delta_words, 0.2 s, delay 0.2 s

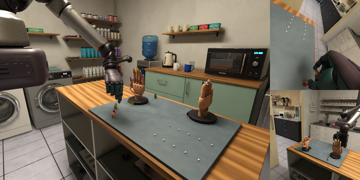R -77 225 612, 0 100 -1, 36 0 -93, 17, tips 15 25 124, 15 69 125, 6 43 74, -10 40 66, -21 39 60. Base. Camera 333, 0 29 96, 100 0 0

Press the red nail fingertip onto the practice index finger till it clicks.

R left 22 down 33 away 3 cw 11t500500501i501500500m500500500r500500500l500500500 B500500500
